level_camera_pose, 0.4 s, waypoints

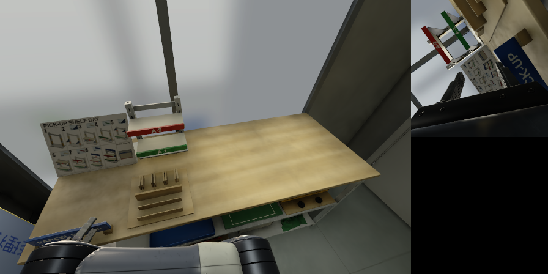R -418 661 234, 10 24 97, -30 93 -20, 67. Base. Camera 782, 0 67 74, 100 0 0
R396665309510524597470593480067 B500500500

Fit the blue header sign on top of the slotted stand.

R385683297477514596503599486067
